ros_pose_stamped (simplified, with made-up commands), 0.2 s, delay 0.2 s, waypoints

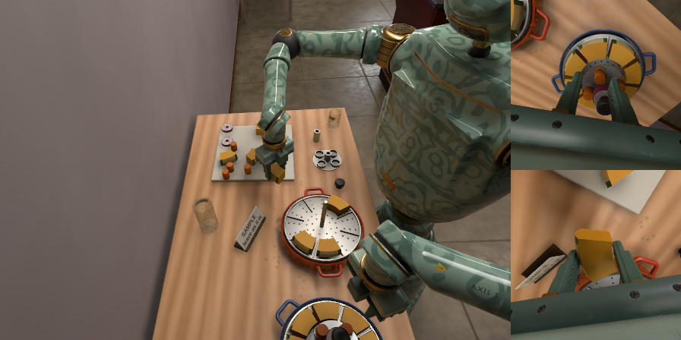R 443 -164 125, 0 -1 -100, -95 -31 1, 46. L 421 301 227, 0 0 -100, -3 100 0, 36. Base. Camera 648 454 867, -15 -65 -75, -95 30 -7
right_pose: {position: {x: 0.4434, y: -0.1643, z: 0.1252}, orientation: {x: 0.809, y: -0.588, z: 0.001, w: 0.006}}
right_gripper: {position: 0.0458}
left_pose: {position: {x: 0.4210, y: 0.3008, z: 0.2269}, orientation: {x: 0.014, y: -1.000, z: 0.002, w: 0.001}}
left_gripper: {position: 0.0356}
base: {forward: 0.0000, left: 0.0000, turn_left: 0.000}

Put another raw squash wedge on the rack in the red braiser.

right_pose: {position: {x: 0.4458, y: -0.0732, z: 0.1238}, orientation: {x: 0.706, y: -0.708, z: -0.001, w: 0.002}}
right_gripper: {position: 0.0426}
left_pose: {position: {x: 0.4207, y: 0.3010, z: 0.2268}, orientation: {x: 0.014, y: -1.000, z: 0.003, w: -0.004}}
base: {forward: -0.0002, left: 0.0000, turn_left: -0.001}
